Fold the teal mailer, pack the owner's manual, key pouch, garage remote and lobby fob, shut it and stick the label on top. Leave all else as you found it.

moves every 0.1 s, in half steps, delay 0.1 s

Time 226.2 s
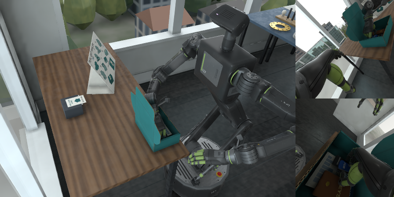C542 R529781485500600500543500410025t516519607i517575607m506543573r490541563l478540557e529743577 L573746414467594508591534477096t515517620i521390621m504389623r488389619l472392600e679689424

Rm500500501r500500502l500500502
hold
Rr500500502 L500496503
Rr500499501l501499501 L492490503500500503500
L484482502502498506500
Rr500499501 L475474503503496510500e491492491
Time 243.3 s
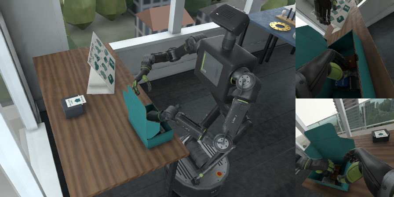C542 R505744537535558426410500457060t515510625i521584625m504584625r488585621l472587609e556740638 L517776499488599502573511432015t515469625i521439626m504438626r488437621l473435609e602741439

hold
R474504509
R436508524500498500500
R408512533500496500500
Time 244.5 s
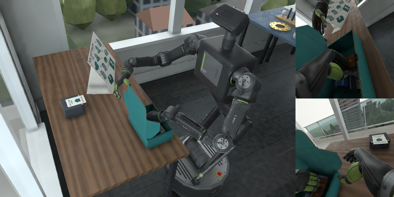C542 R477750532537557427411500455060t515510625i521584625m504584625r488585621l472587609e539741623 L517776499488599502573510432016t515469625i521438625m504438626r488437621l473435609e602741439

R538502497
R544498513
R548494512
R548492505 Li501483504
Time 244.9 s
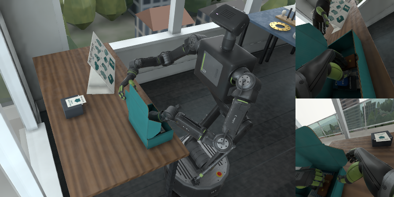C542 R486750531536558427410500456060t515510625i521585625m504585625r488585621l472587609e543742626 L517776499488599502573510432016t515469625i521437625m504438626r488437621l473435609e602741439

R548490495i500499500
R547488483i500498500
R545488477i500497500m500498500
R541490468m500497500
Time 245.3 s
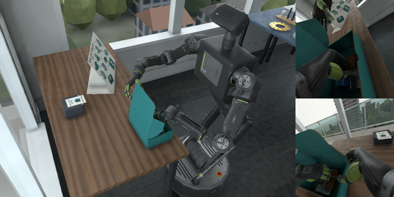C542 R496748530535558427410500456062t515510625i520588625m504586625r488585621l472587609e548742630 L517775499488599502573511432016t515469625i521437626m504438625r488437621l473435609e602741439

R535490457i501494501m500498500 Li502483502
R527490448m501500500
R516494444i502493501m500501500
R502498472i502496500 Li501484502
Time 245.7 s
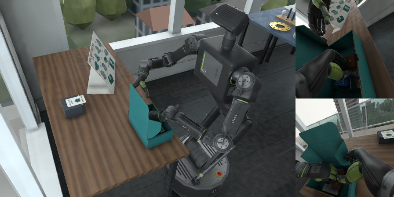C542 R501746524536558426410500456059t515509625i520584626m504583625r488585621l472587609e548744627 L517776499488599502573511432016t515469625i521437626m504438625r488437621l473435609e602741439

R491500521
R479500560i502501500
R469500570 Li501487502
R470496567i501503500
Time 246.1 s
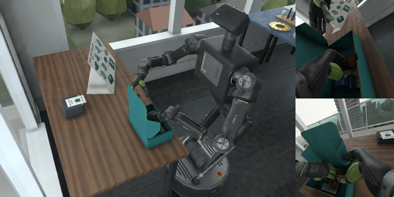C542 R500746528536558427410500456058t515509625i522580626m504584625r488585621l472587609e548743629 L517776499488599502573511432017t515469625i521436626m504438626r488437621l473435609e602741439

R481490569i499503500e517476540 Li501487502
R490490554
R496494525 Li501487503
R498498504
